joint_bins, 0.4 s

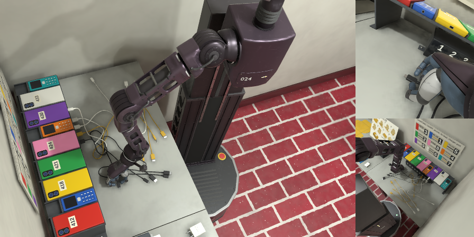R joints 23 60 -111 78 -10 -55 -163, 214 -457 -1, 30 4 -95, 13 -99 0, 9, tips 14 24 90, 15 55 92, 5 37 62, -8 34 56, -18 33 50. Torso joints 882. Base. Camera 795 -532 1450, -49 22 -84, 22 97 12

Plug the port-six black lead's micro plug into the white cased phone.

127 127 128 126 128 129 129 5 128 132 128 128 124 128 128 128 128 128 128 128 128 128 128 128 128 128 128
